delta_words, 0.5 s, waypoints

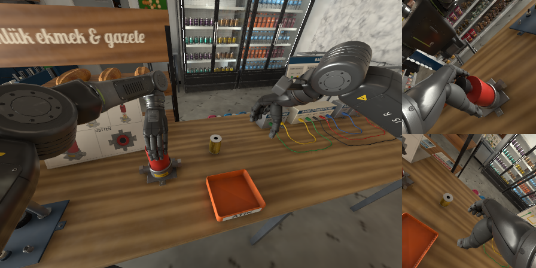R 206 257 356, 0 100 0, -31 0 95, 77, tips 15 1 124, 21 93 125, 4 93 125, -12 94 122, -27 95 107. L -160 354 352, 0 100 -1, -10 1 99, 95, tips 15 8 124, 21 -100 126, 4 -102 125, -12 -103 122, -27 -98 106. Base. Camera 502, 1 64 77, 100 -2 0

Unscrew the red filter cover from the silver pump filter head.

R right 0 close 1i500500500m500500500r500500500l500500501 L left 1 down 8 cw 1 close 3t500497500i500498500m500503500r500503500l500504502 B500500500
